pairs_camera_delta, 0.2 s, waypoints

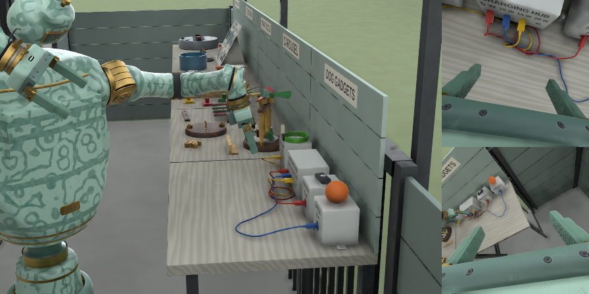R -304 -104 1230, 80 53 29, -10 59 -80, 110. L 92 -11 1820, 29 90 32, 8 32 -95, 110. Camera 712, -2 -95 -31

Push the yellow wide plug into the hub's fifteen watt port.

done
